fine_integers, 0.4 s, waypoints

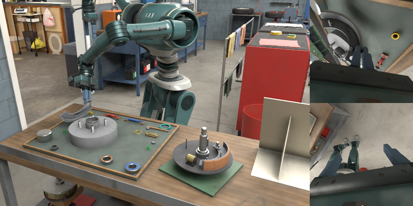R 302 -287 1188, 0 0 -100, 0 -100 0, 110. L 471 98 946, 22 58 -79, -81 -34 -48, 7. Base. Camera 810 1270 1444, -47 -79 -39, -86 51 0
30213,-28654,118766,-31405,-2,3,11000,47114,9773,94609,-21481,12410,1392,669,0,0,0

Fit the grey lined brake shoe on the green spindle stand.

30201,-28647,118773,-31411,-1,-2,11000,46421,9712,94922,-23644,12829,-1149,0,2,0,0
